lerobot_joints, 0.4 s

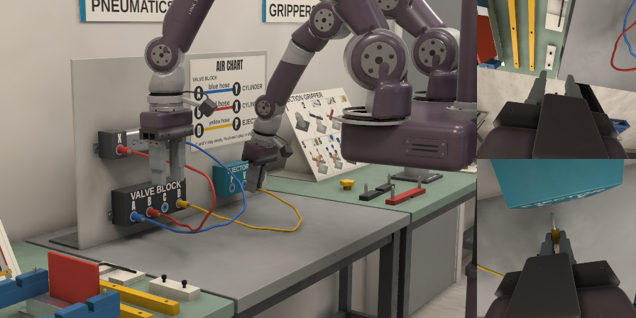R joints 0 42 52 54 -4 18 8, 546 -196 71, 23 -3 -97, -8 -100 1, 14. L joints 28 27 19 104 0 30 -33, 389 367 215, -1 0 -100, -7 -100 0, 39. Torso joints 859. Base. Camera -421 1400 488, 53 -83 -18, -84 -54 0
{"right_j1.pos": 0.4, "right_j2.pos": 42.1, "right_j3.pos": 52.5, "right_j4.pos": 54.1, "right_j5.pos": -4.2, "right_j6.pos": 17.9, "right_j7.pos": 8.3, "right_grip.pos": 15, "left_j1.pos": 28.5, "left_j2.pos": 26.8, "left_j3.pos": 19.4, "left_j4.pos": 104.4, "left_j5.pos": 0.1, "left_j6.pos": 29.7, "left_j7.pos": -32.8, "left_grip.pos": 42, "t1.pos": 858.6, "forward.pos": 0.0, "left.pos": 0.0, "turn_left.pos": 0.0}

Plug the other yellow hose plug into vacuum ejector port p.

{"right_j1.pos": -0.4, "right_j2.pos": 45.2, "right_j3.pos": 50.0, "right_j4.pos": 51.4, "right_j5.pos": -3.7, "right_j6.pos": 19.8, "right_j7.pos": 8.5, "right_grip.pos": 0, "left_j1.pos": 28.5, "left_j2.pos": 26.7, "left_j3.pos": 19.4, "left_j4.pos": 104.4, "left_j5.pos": 0.1, "left_j6.pos": 29.7, "left_j7.pos": -32.9, "left_grip.pos": 42, "t1.pos": 858.2, "forward.pos": -0.2, "left.pos": 0.0, "turn_left.pos": 0.0}
